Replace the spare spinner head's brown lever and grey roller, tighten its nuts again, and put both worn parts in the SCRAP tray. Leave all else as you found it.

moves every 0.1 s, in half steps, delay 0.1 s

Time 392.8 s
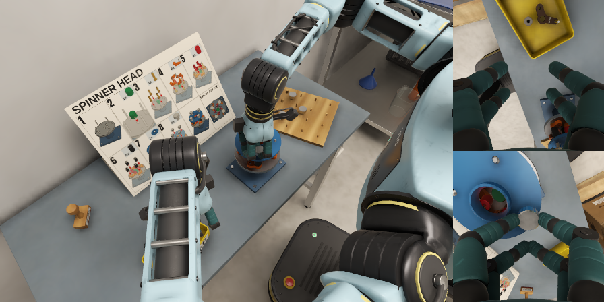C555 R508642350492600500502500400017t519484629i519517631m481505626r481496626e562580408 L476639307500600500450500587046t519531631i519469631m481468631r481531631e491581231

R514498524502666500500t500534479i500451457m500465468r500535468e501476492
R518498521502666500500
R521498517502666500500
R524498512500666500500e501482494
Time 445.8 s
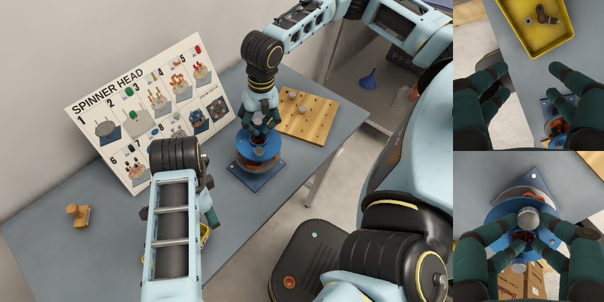C555 R513643369500600492600500500018t518483630i519518631m481505626r481495626e573584420 L476639307500600500450500587046t519531631i519469631m481468631r481531631e491581231

R482498511500658500500t501538473i500448449m500461459r500539459e501478496
R485498517500660500500t499537474m500461460r500539460e501478496
R489498520500660500500e501478496
R494498521500660502500e501480496
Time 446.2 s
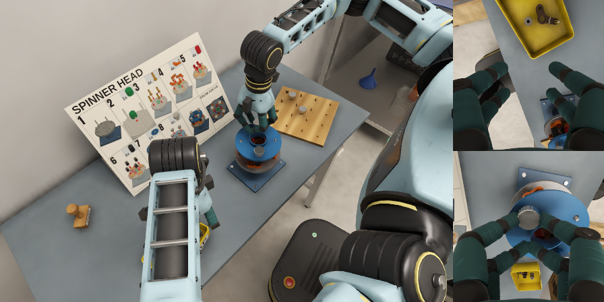C555 R509643370494600495567500426017t518484629i519517630m481504626r481496626e573581420 L476639307500600500450500587046t519531631i519469631m481468631r481531631e491581231

R498498523500660502500e501480496
R502498524500660502500t502536475i500448450m500462461r500538461e499478492
R506498523500660500500e499478492
R512498522500662500500e499478492
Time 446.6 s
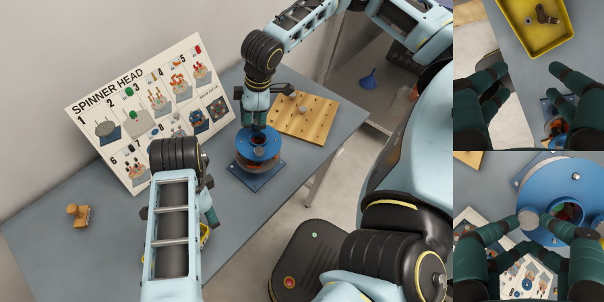C555 R508643374492600501488500401017t518484629i519517630m481504626r481496626e574577419 L476639307500600500450500587046t519531631i519469631m481468631r481531631e491581231

R518498519500662500500e499480492
R523498516500662500500e499482492
R524498512500660500500e496484490
R525498506500660498500e498480490
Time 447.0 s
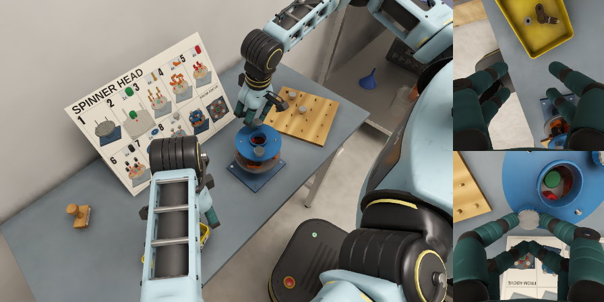C555 R510643378495600507417500445017t520484629i519517630m481504626r481496626e574574418 L476639307500600500450500587046t519531631i519469631m481468631r481531631e491581231

R527498501500660498500
R528498495500660498500
R525498492500660498500e498482490
R522498486500660500500
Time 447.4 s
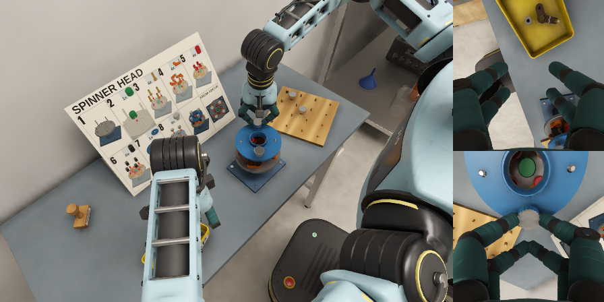C555 R514643378502600508401500516017t520484629i519517630m481504626r481496626e574572417 L476639307500600500450500587046t519531631i519469631m481468631r481531631e491581231

R519498482500662500500
R515498479500662500500e498482490
R510498476498662500500e500480490
R506498477498660500500e500478488
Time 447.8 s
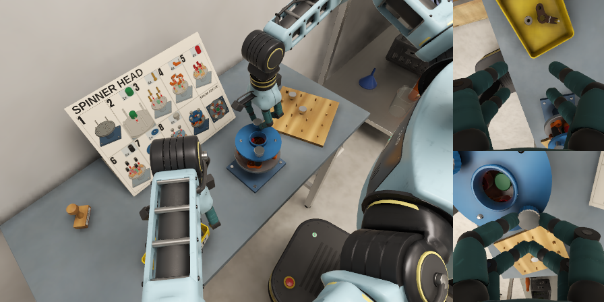C555 R517643375508600504457500590017t520484629i519517630m481504626r481496626e574568415 L477639307500600500450500587046t519531631i519469631m481468631r481531631e491581231

R500498476498660500500e500478488
R496498478498652500500e500478488
R495498485498614500500
R497498492498568500500
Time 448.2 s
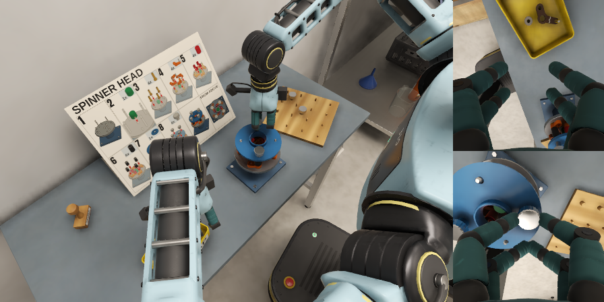C555 R517643371508600497538500592017t520484629i519517630m481504626r481496626e574565414 L476639307500600500450500587046t519531631i519469631m481468631r481531631e491581231

hold
hold
R500498502
hold
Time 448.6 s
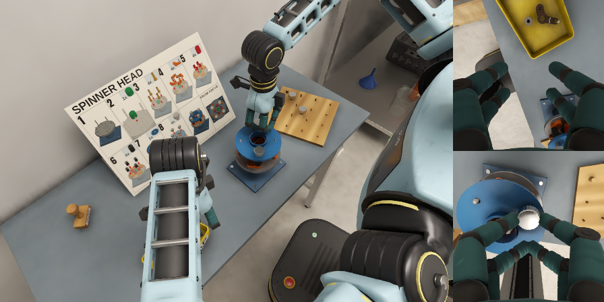C555 R517643371507600495556500583017t520484629i519517630m481504626r481496626e574564413 L476639307500600500450500587046t519531631i519469631m481468631r481531631e491581231

Rt499529483i501455466m500468473r500532473
R500498502500498502500t500511496i501482492m500487493r500513493
R501498504500488502500t500499500i500501500m500501500r500499500
R500496510500448500500t501497500i500503500m500503500r500497500
R497494517500400500500t500497500i500503500m500503500r500497500e493520505
